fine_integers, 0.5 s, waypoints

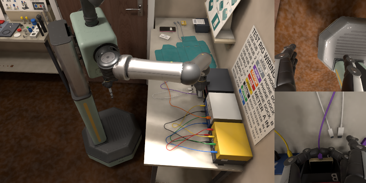R 590 -298 849, 9 -1 -100, 38 93 2, 0, tips 0 -11 129, 23 78 145, 0 5 131, -23 87 142. L 97 255 470, 0 0 -100, 0 -100 0, 126, tips 0 76 145, 23 -74 147, 0 -74 147, -23 -74 147. Base. Camera -42 -901 1891, 21 58 -79, 93 -36 -2
58977,-29834,84949,5848,29958,43,0,0,-1098,12918,2303,7786,14503,0,542,13097,-2303,8670,14154,9732,25482,47004,-31388,-21,49,12610,0,7572,14487,2303,-7405,14655,0,-7405,14655,-2303,-7405,14655,0,0,0

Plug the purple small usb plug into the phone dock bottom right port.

57910,-29187,85015,5836,29967,116,0,0,-746,12726,2303,8086,14403,0,29,12811,-2303,8969,13948,9736,25453,47023,-31373,-22,54,12610,0,7574,14486,2303,-7405,14655,0,-7405,14655,-2303,-7405,14655,32,-12,2
